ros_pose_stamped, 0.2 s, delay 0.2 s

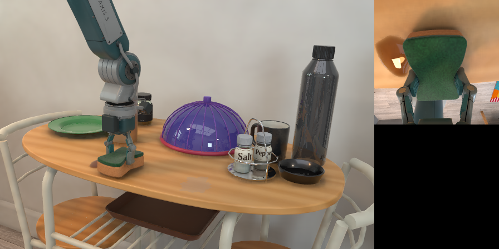R 467 10 30, 0 0 -100, 17 -99 0, 44. Base. Camera -49 -567 330, 77 58 -27, 61 -79 5
pose: {position: {x: 0.4671, y: 0.0097, z: 0.0302}, orientation: {x: -0.996, y: -0.085, z: 0.001, w: 0.000}}
gripper: {position: 0.0438}
base: {forward: 0.0000, left: 0.0000, turn_left: 0.000}

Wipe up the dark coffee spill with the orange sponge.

pose: {position: {x: 0.4646, y: 0.0378, z: 0.0198}, orientation: {x: -0.996, y: -0.085, z: 0.000, w: 0.000}}
gripper: {position: 0.0416}
base: {forward: 0.0000, left: -0.0001, turn_left: 0.000}
